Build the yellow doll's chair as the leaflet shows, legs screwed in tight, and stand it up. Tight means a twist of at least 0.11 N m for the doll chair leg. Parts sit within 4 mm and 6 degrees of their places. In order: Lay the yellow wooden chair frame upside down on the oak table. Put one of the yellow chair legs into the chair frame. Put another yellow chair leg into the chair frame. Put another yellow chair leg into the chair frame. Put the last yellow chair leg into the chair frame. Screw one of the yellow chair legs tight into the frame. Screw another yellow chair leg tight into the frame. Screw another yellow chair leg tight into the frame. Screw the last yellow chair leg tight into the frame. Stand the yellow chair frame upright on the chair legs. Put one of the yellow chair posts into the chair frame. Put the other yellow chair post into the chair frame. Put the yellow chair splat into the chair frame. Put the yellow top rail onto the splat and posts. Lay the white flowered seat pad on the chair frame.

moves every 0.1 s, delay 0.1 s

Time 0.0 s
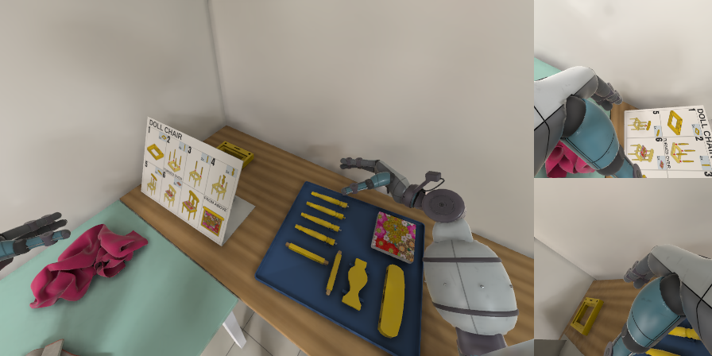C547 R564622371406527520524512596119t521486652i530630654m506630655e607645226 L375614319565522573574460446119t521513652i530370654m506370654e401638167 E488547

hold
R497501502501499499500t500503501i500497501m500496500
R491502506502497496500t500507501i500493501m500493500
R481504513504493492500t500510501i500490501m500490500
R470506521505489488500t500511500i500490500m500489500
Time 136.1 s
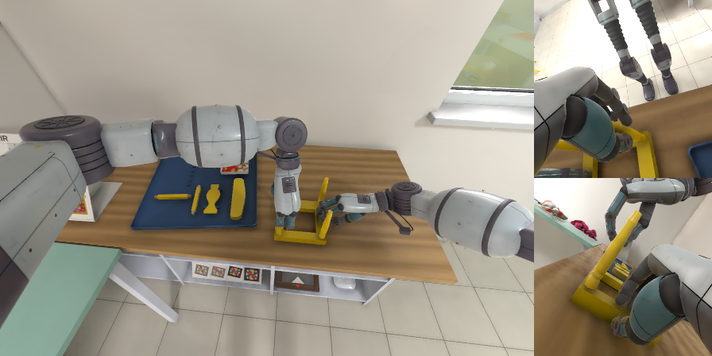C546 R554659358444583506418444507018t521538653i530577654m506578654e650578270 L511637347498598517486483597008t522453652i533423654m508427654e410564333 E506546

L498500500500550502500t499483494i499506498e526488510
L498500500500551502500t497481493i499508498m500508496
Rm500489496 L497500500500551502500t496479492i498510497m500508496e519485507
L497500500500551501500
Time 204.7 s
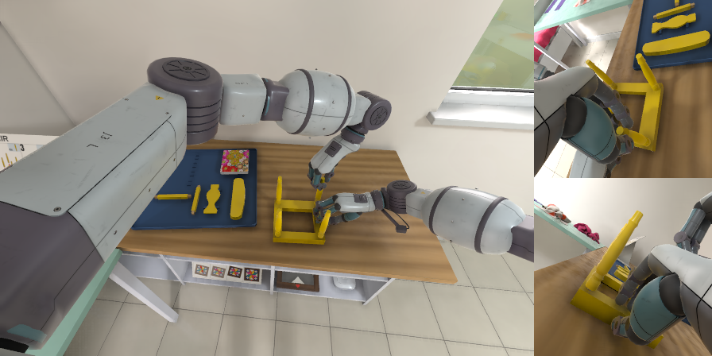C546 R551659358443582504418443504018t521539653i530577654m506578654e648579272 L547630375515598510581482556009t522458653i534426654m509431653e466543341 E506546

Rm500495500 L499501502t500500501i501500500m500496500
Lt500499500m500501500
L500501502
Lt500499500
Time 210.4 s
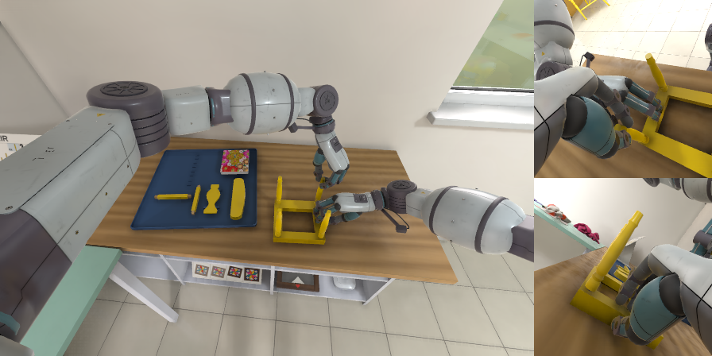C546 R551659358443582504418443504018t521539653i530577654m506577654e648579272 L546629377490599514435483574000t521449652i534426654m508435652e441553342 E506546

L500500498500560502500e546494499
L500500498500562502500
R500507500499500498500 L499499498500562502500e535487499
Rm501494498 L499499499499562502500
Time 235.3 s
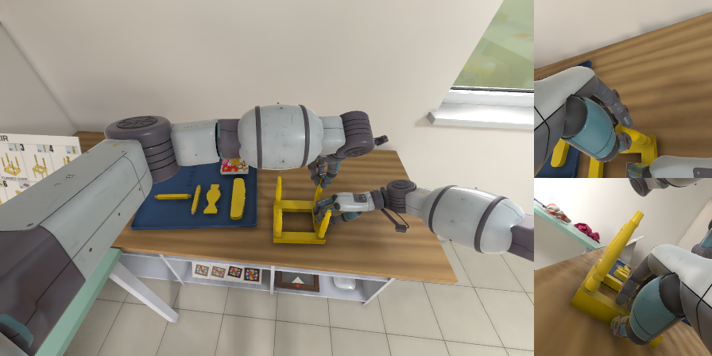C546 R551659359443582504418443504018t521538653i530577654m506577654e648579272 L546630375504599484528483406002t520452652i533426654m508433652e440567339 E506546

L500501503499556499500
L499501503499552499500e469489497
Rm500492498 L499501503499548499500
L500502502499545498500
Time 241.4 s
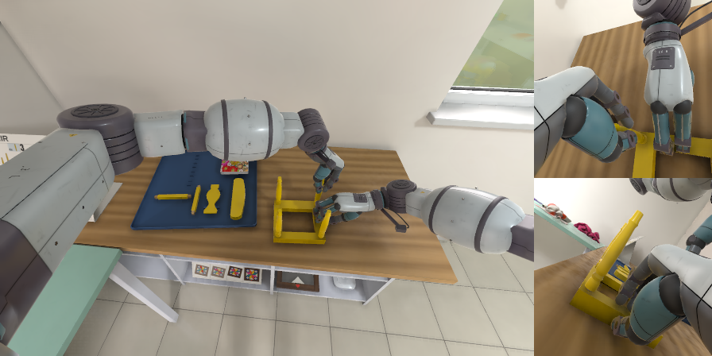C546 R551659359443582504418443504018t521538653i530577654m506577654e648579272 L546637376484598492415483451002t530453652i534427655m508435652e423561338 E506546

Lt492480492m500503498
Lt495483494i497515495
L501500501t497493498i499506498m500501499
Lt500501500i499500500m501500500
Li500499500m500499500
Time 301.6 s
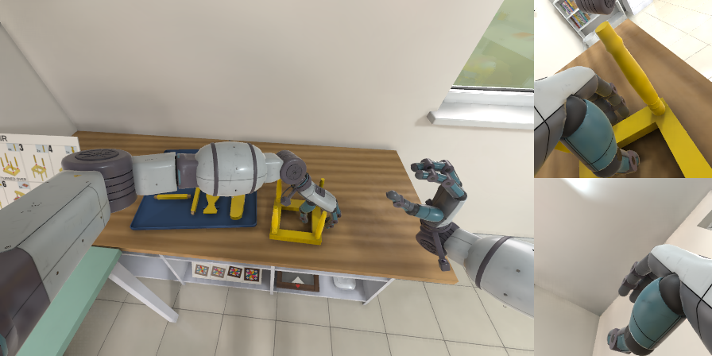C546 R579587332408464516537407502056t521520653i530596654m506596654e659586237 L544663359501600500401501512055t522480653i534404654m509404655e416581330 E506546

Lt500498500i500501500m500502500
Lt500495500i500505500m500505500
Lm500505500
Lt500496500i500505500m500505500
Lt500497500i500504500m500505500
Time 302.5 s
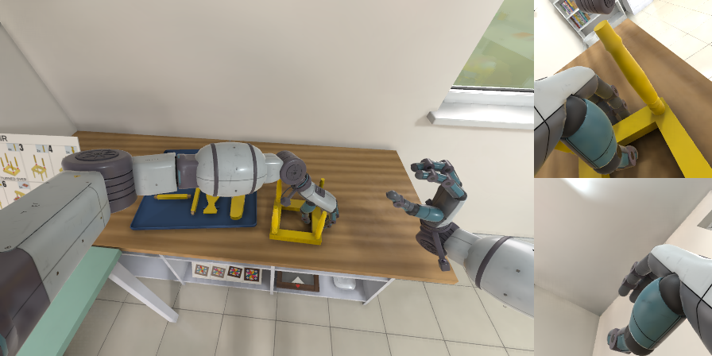C546 R579587332408464516537407502056t521520653i530596654m506596654e659586237 L544663359501600500401501512038t522472653i534414654m509415655e416581330 E506546

L500500500499500500500t499496500i500504500m500505500
Lt500496500i500504500m500505500
Lt500496500i500504500m500500499
Lt500496500i500504500m500499499
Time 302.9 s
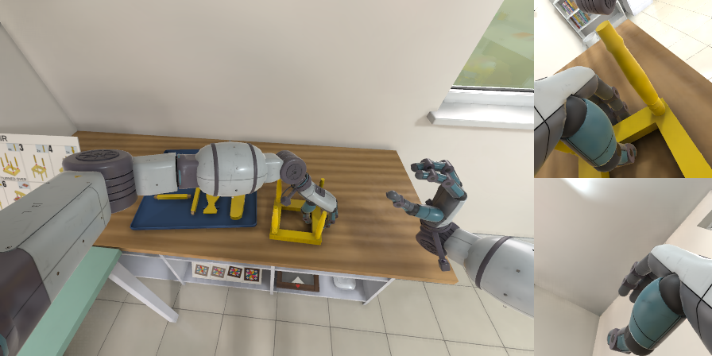C546 R579587332408464516537407502056t521520653i530596654m506596654e659586237 L544663359501600499401501512029t521468653i534419654m509419655e416581329 E506546

Lt500496500i500504500m500499500
Lt500496499i499502499m500503499
L500500500t501484495i498508497m499509497
Lt503472490i498514495m499514494
Lt503469489i498516495m499515494
Li498516495
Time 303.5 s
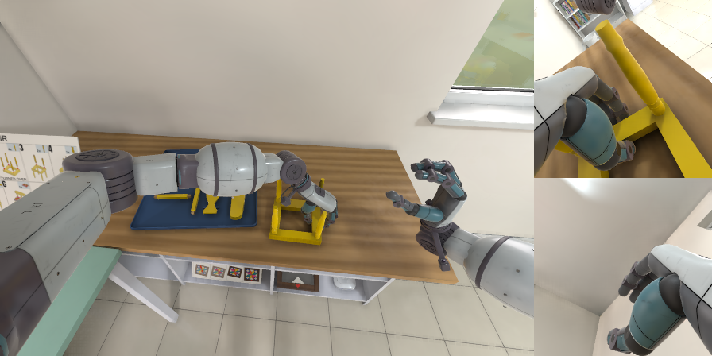C546 R579587332408464516537407502056t521520653i530596654m506596654e659586237 L544663359501600499401501512023t521464652i534421654m509420653e416581329 E506546

hold
Li498516495
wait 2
L500496500e500494502
L500490500500501501500
L501480500500501500500
L501472498500500498500
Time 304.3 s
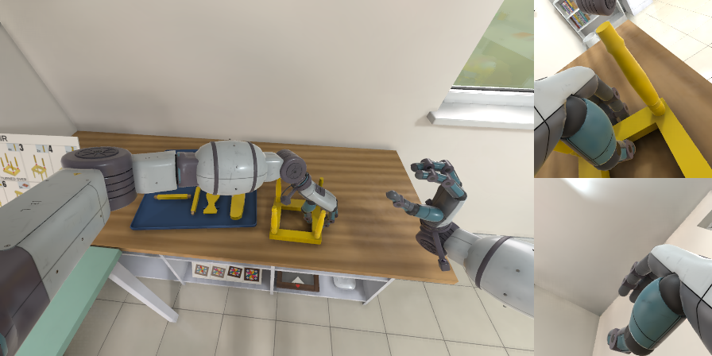C546 R580587332408464516537407502056t521520653i530596654m506596654e659586237 L544661359500600499401500513023t521464653i534421654m509421653e416579330 E506546

L502462497500499494500
L504454494500498491500e482489498
L506451491500498487500e479492496
L508449490500498484500e478496493
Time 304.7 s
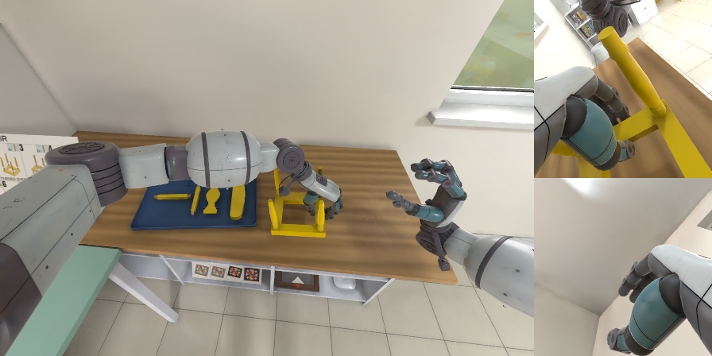C546 R580588332408464516537407502056t521520653i530596654m506596654e659586237 L545647357509600499401509511023t521465653i534422654m509421653e410576330 E506546

L508450490499497483500e478502491
L508449490499497483500e480503490
L508450489499498483500e483505491
L509449489500498483500e485505491
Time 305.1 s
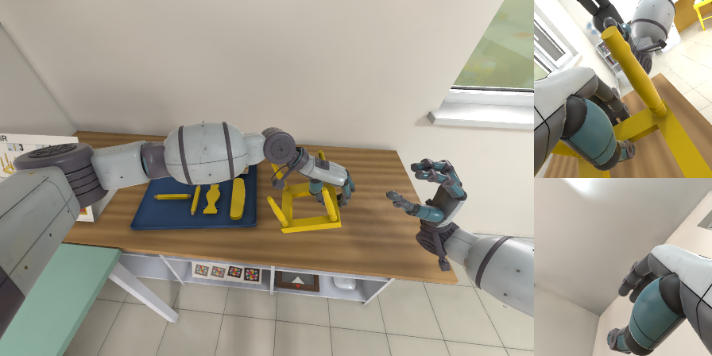C546 R579588332408464516537407502056t521520653i530596654m506596654e659586237 L550625353533595500406533507023t521465653i534422654m509421653e401576326 E506546

L509451489499497483500e488507491
L509450490499497483500e490508491
L509452489499497483500e492509492
L509452489500497483500e495510493
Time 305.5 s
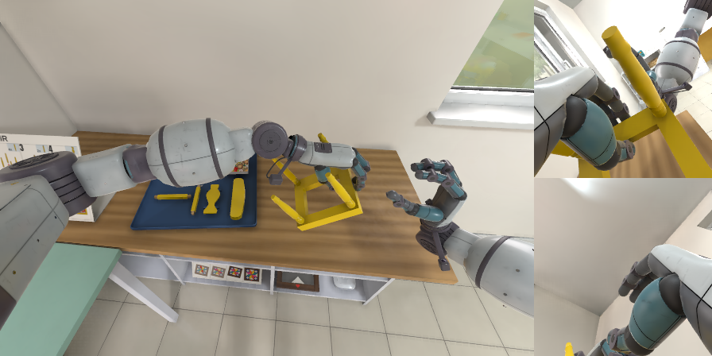C546 R580587332408464516537407502056t521520653i530596654m506596654e659586237 L555603349555583501417555504023t521465653i534422654m509422653e395579322 E506546

L509451489500498483500t503468488m499512495e498511494
L509450489500498482500e501512495
L510451489500497482500
L510452489500497483500
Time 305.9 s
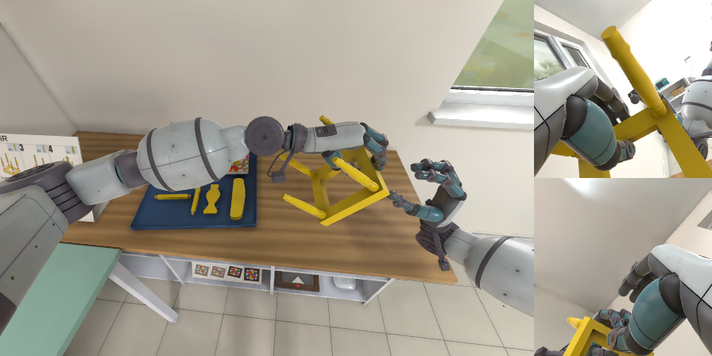C546 R580588332408464516537407502056t521520653i530596654m506596654e659586237 L559582345574567504433574501023t521465653i534422654m509422653e394583319 E506546

L510451489500497483500e509510499
L510452489499497483500e510507501
L510454489499498483500e510499506
L510458490500498484500e507483512
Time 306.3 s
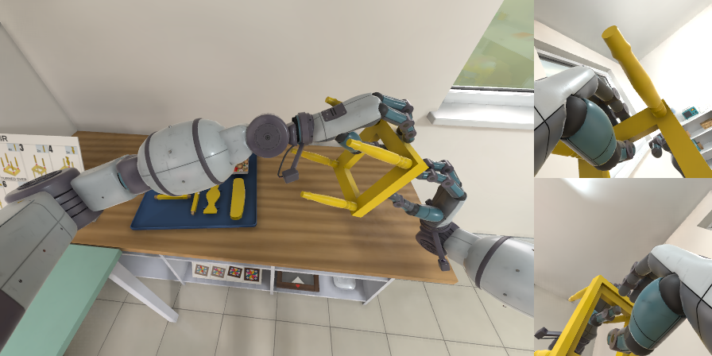C546 R580588332408464516537407502056t521520653i530596654m506596654e659586237 L564561341588546508454589498023t521465653i534422654m509422653e397587319 E506546

L507469493500498488500e502471514
L504479496500499493500
L502491498500499497500
hold
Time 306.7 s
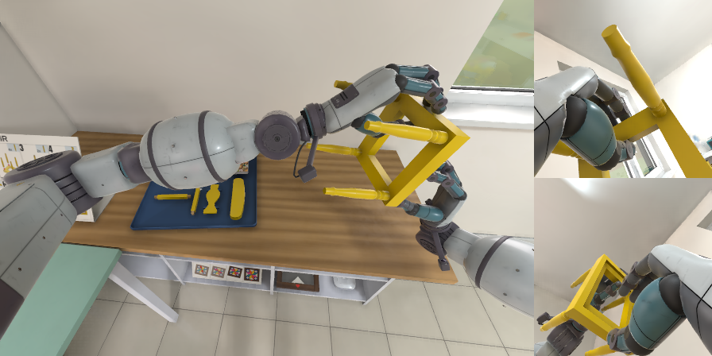C546 R579588332408464516537407502056t521520653i530596654m506596654e659586237 L567546338595530510470595497023t521465653i534422654m509422653e398579324 E506546

hold
L499501500
R499499500
R495497502500500499500
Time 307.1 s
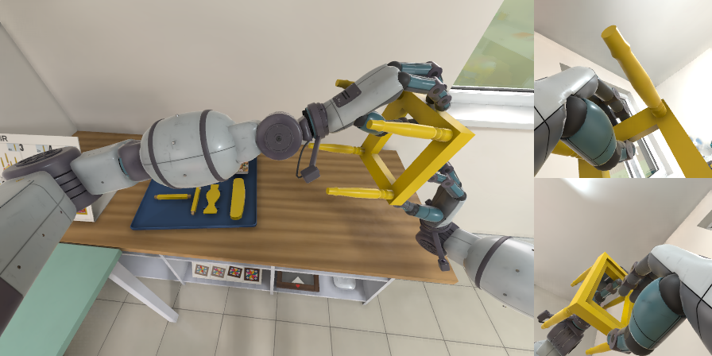C546 R579588332408464516537407502056t521520653i530596654m506596654e659586237 L568545338595529510471596496023t521465653i534422654m509422653e398577324 E506546

R489494503501499498500e500496506
R481489505502499496500
R475486507502499495500
R474488507
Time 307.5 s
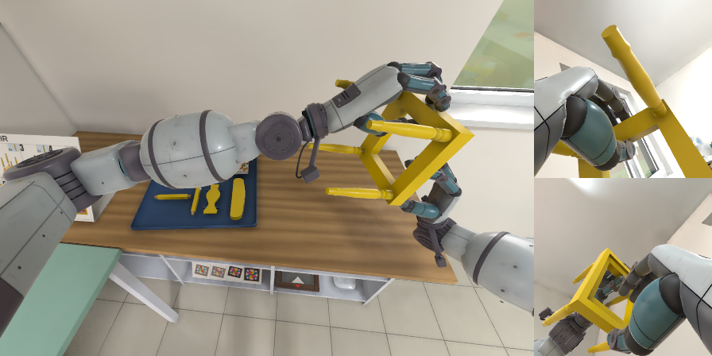C546 R575585334407466514534406501056t521520653i530596654m506596654e659585240 L568546338595529510471596496023t521465653i534422654m509422653e398578324 E506546

R477491505
R483494502500500499500 Lm499512496
R489496501
hold
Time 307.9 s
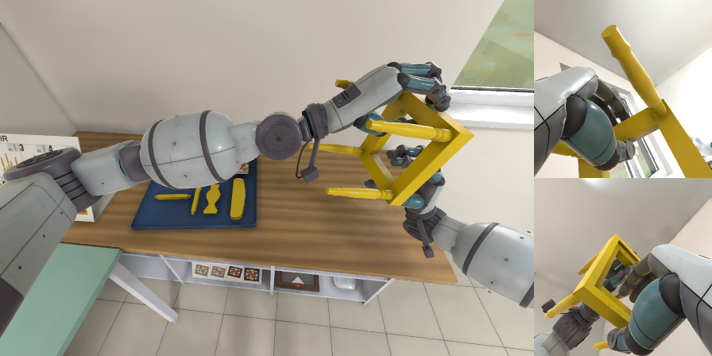C546 R565581336406469513531405500056t521520653i530596654m506596654e658586243 L568546338595529510471596496023t521465653i534422654m509422653e399578324 E506546

hold
hold
Rt500505500i500497500m500497500
Rt500507500i500495500m500495500
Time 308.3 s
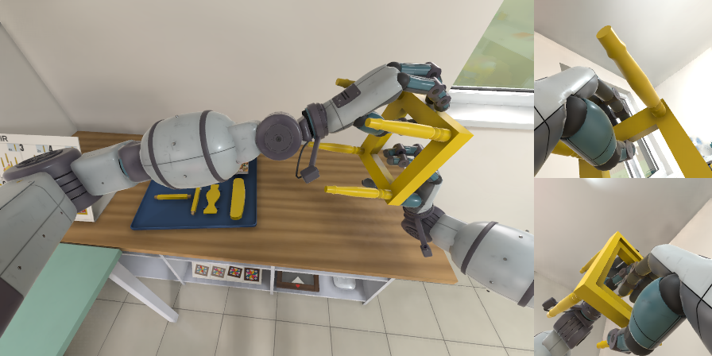C546 R564581336406470514531405500056t521520653i530596654m506596654e657587243 L568546338595529510471596496023t521465653i534422654m509422654e398578324 E506546

hold
Rt500504500i500496500m500495500
Rt500503500i500496500m500495500
Rt500503500i500496500m500495500
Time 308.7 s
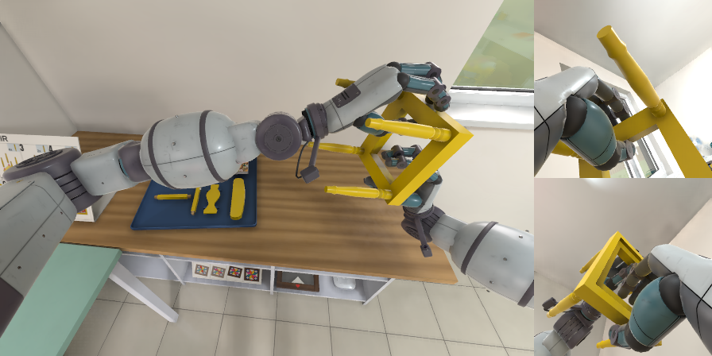C546 R564581336406470514531405500043t521527653i530591654m506590654e657587243 L568546338595529510471596496023t521465653i534422654m509422654e398578324 E506546

Rt500503500i500496500m500495500
Rt500503500i500496500m500495500
Rt500504500i500496500m500495500
Rt500504500i500496500m500495500
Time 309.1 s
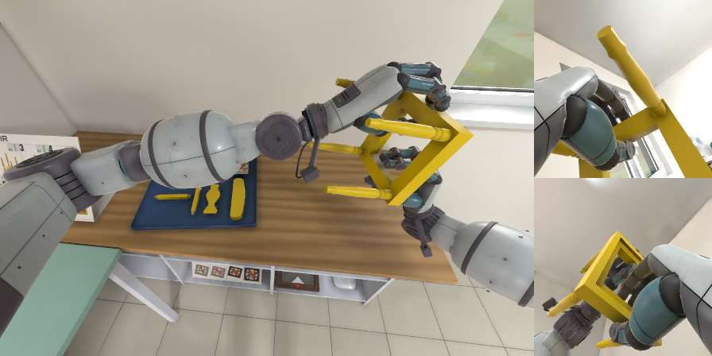C546 R564581336406470514531405500034t521530653i530585654m506584654e657587243 L568546338595529510471596496023t521465653i534422654m509422654e398578324 E506546

Rt500504500i500496500m500495500
Rt500504500i500496500m500495500
Rt500499500i500496500m499500500
Ri500496501
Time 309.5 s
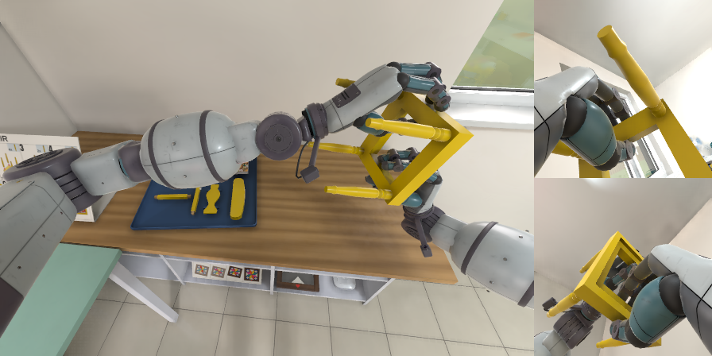C546 R564581336406470514531405500027t522533654i530581654m506580655e657587243 L568546338595529510471596496023t521465653i534422654m509422654e398578324 E506546

Rt500502499i500501500m500498499
Rt501515497i500493498m500494498
Rt502527492i499485494m501490496
Rt503534488i499479492m501487495
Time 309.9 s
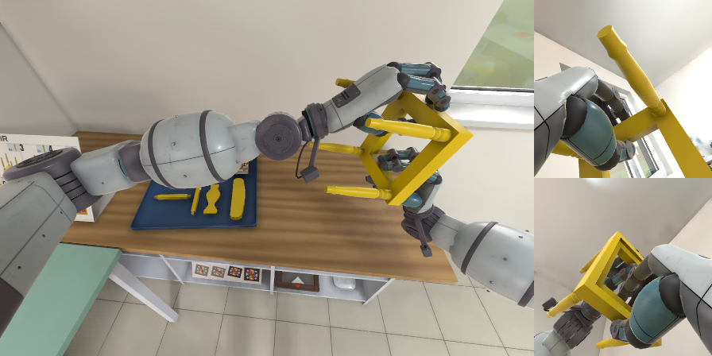C546 R564581336406470514531405500024t522534653i530579654m506579655e657587243 L568546338595529510471596496023t521465653i534422654m509422654e398578324 E506546

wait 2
L500500500t501483495i499507498m500506498
Lt500501500i500501500m500501500
Li500499500m500499500
hold
Lt500499500i500499500m500499500
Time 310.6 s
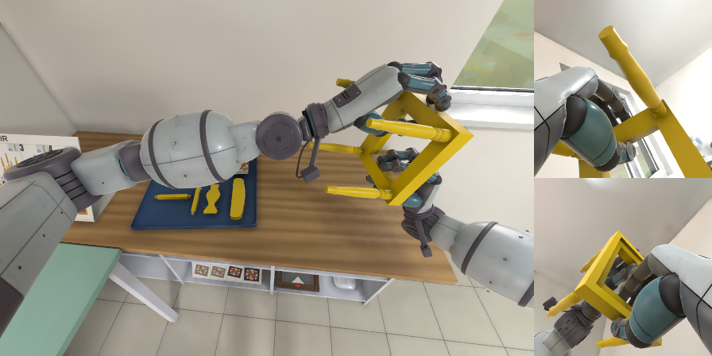C546 R564581336406470514531405500023t521535653i529578654m506579654e657587243 L568546338595529510471596496026t521468653i534421654m509421654e398577324 E506546

Lt500500499i500499500m500498500
Lt500504500i500495500m500495500
Lt500507500i500490500m500491500
Lt500508500i500490500m500491500
Lt500504500
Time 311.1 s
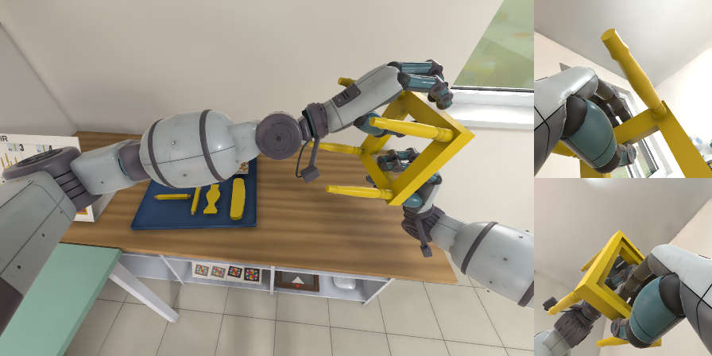C546 R564581336406470514531405500023t521535653i529578654m506578654e657587243 L568546338595529510471596496036t521471653i534416654m509415654e398577324 E506546

hold
hold
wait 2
L493498500
L487496499501501501500
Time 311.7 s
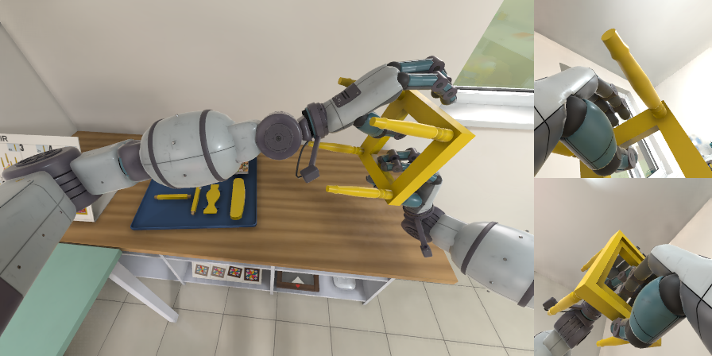C546 R564581336406470514531405500023t521535653i529578654m506578654e657587243 L567546338595529510471596497046t521475653i534409654m509409654e398577324 E506546

L484495498
L484495498
L485494498e492516489
L486494498e502540481
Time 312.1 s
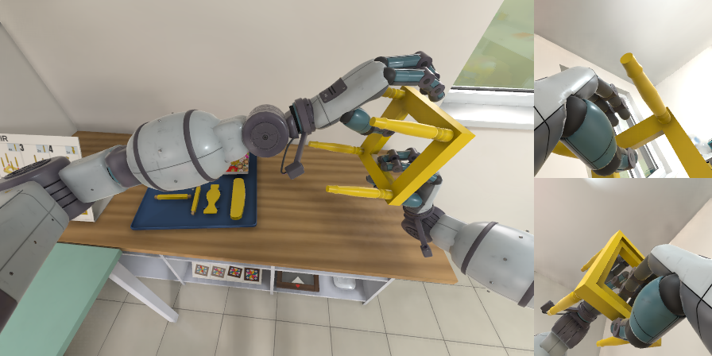C546 R564581336406470514531405500023t521535653i529578654m506578654e658587243 L561544337595530510470595498046t521475653i534409654m509409654e394581321 E506546

L486495498e508550478
L480493497500500499500e502539478
L468490496
Ri500481493m500488495 L457487494
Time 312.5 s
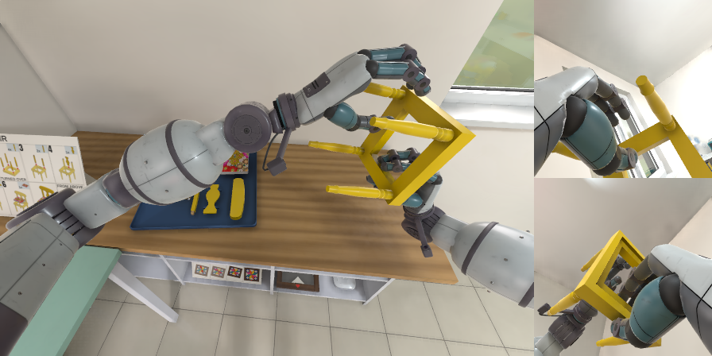C546 R564581336406470514531405500023t521535653i529578654m506578654e657586243 L553541336595530510470595497046t521475653i534409654m509409654e394596313 E506546

L452492495500500501500
L455502496501499503500
L460516499503498505500
R499500502500501500500 L463529501504497507500
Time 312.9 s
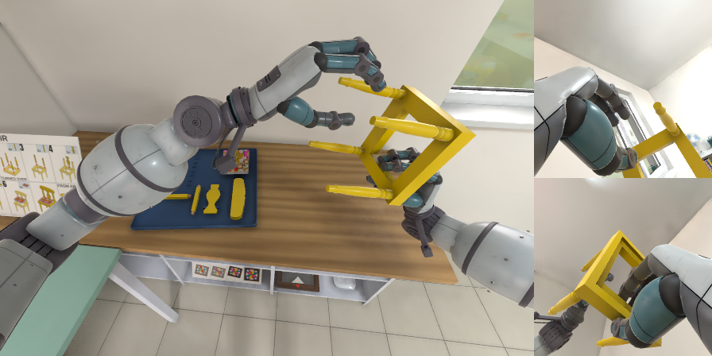C546 R564581336406470514530405500022t521535653i529578654m505578654e658586243 L534540334594533512467594498046t521475653i534409654m509409654e383601301 E506546

R498501505498503499500 L465538502504497509500e469507462
R495501510496506497500 L465540502504496510500
R491502518493512495500 L465541502505496510500
R488504525491516493500 L465542503504496510500
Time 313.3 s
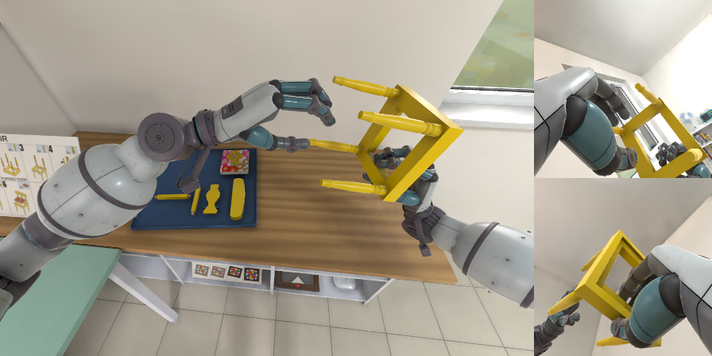C546 R563582340406473521528404502022t521535653i530578654m505578654e658586242 L519556335588543519455589502046t521475653i534409654m509409654e370605285 E506546

R487505528490518491500 L467541506504495511500
R487506528489518489500e506491493 L469540511504494512500e471483475
R487508526488516487500 L472539518503493513500e472474484
R488510524488515485500 L474538524502492514500
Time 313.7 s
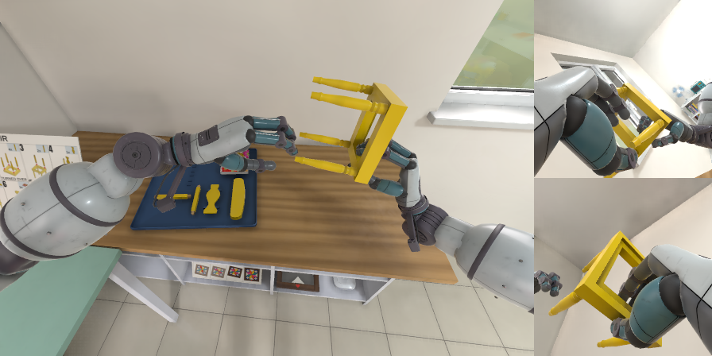C546 R557585353412491546516402511022t522535653i529578654m505578654e659584240 L505573339578555529442581503046t521475653i534409654m509409654e359603271 E506546

R489511522488513483500 L475537528502491515500
R490513518488511482500 L475537529501490515500
R490512515489509481500 L475536529502489515500
R491513512489506479500 L475536528502489515500
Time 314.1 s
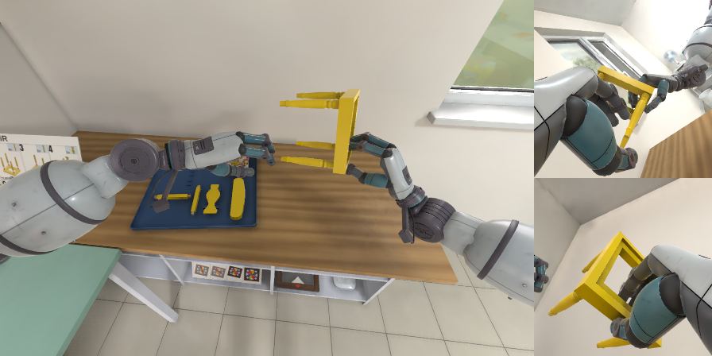C546 R553591362422520560496404527022t522535653i529578654m505578654e661581238 L493590351561569540427568496046t521475653i534409654m509409654e351592268 E506546

R492514509490504478500 L476535527502490515500
R493514506491502478500 L479531524501492513500
R493514503492501478500 L484524518501494510500
R494512501492499479500 L490514511501496506500
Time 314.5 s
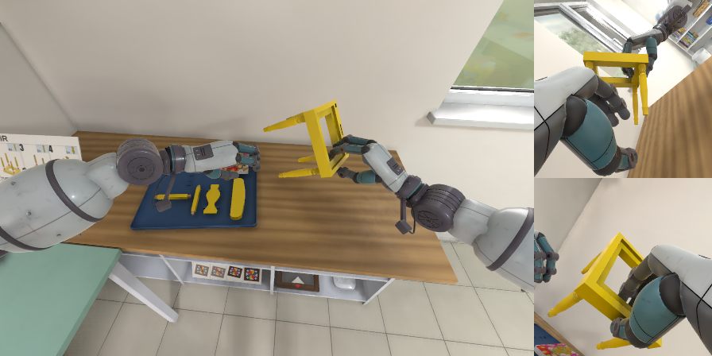C546 R550599366437551558469414541022t522535653i529578654m505578654e663577239 L483604362542578548416553488046t521475653i534409654m509409654e348587268 E506546

R495509498494498483500 L496506505501497503500
R498506497496498486500
R498507496496498488500
R498505497496497489500
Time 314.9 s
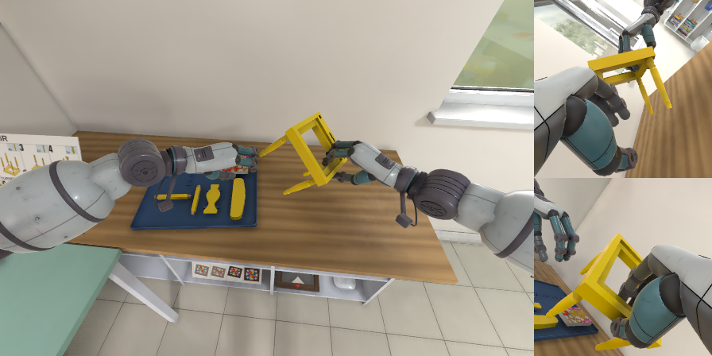C546 R549605366451570552449428547022t522535653i530578654m505579654e664568243 L482607364537579550414550485046t521475653i534409654m509409654e349588268 E506546

R498505497497497490500
R498504497497497490500
R498505495497497490500
R498503495497496490500e499469515
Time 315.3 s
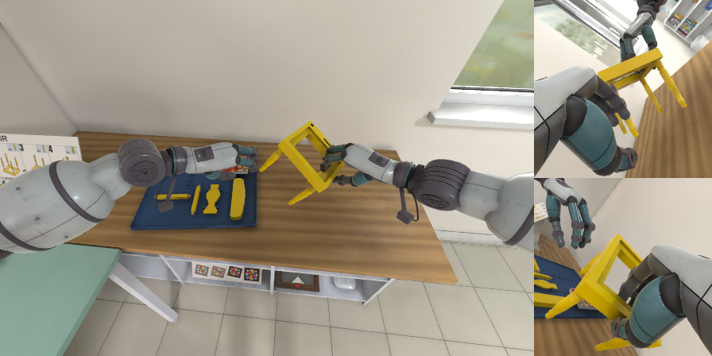C546 R548608364460579546437439549023t522536653i530579654m505579654e665556249 L482607364537579550414549485046t521475653i534409654m509409654e349588268 E506546

R498504494497496490500e498468515
R498505494496495489500e496468517
R498505494496495488500i500481494
R498507492496494485500e495480514
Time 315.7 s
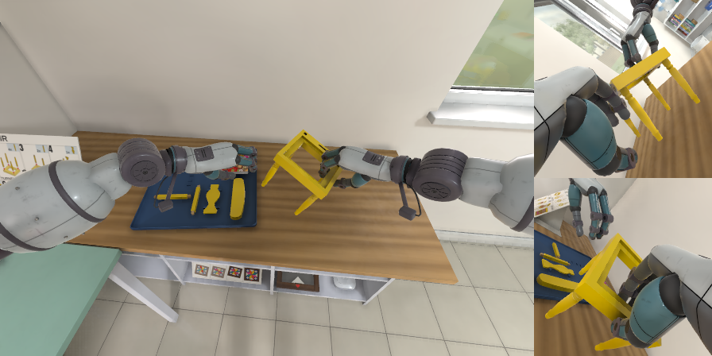C546 R548610362471587540425453547022t522536653i530579654m505579655e664543255 L482607364537579550414549485046t521475653i534409654m509409654e349588269 E506546

R498507489495491482500e494478516
R499508486494490481500
R499509486494490482500
R500512489495491485500t502531489i499480493m501485494
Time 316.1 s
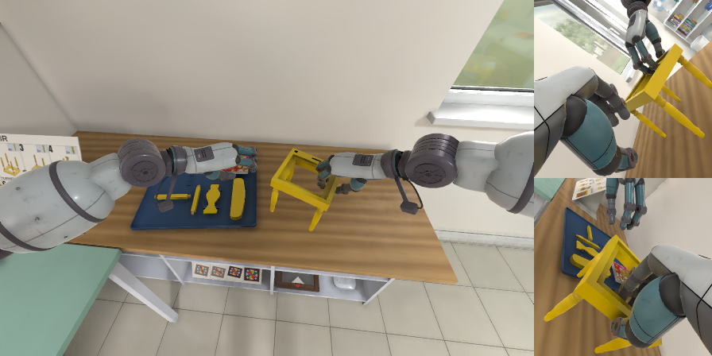C546 R548615357490594531411477540023t521536652i530579655m505580655e661535262 L482607364537579550414549485046t521475653i534409654m509409654e349588268 E506546

R500517493497494489500
R500518496498497494500
R500514498
R500507500
